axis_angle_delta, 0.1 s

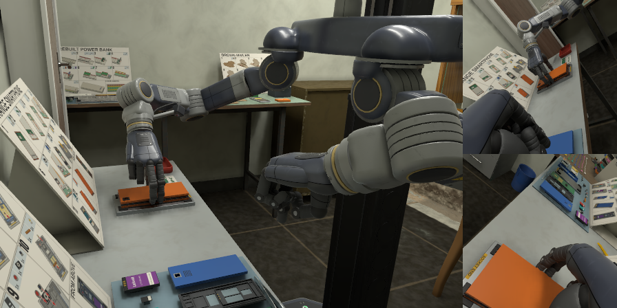R 476 -59 31, 0 1 -100, 0 100 1, 72, tips 15 4 124, 24 91 125, 6 91 125, -9 40 59, -21 40 54. L 356 332 134, 12 -32 -94, -32 88 -34, 0, tips 21 -44 81, 17 -48 125, 6 -44 75, -10 -40 66, -22 -39 60. Base. Camera 611 757 380, -36 -88 -30, -93 36 3

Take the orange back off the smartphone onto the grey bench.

right position: 0.0 0.0 0.7; gripper: 5.8; thumb: 0.1 1.4 0.0; index: 0.0 -0.7 0.0; middle: 0.0 -0.9 -0.1; ring: 0.0 0.1 -0.2; little: 0.0 0.1 -0.1
left position: 0.0 0.0 0.0; thumb: 0.0 0.0 0.0; index: 0.0 -0.1 0.0; middle: 0.0 0.0 0.0; ring: 0.0 0.1 0.0; little: 0.0 0.1 0.0
base: 0.0 0.0 0.0
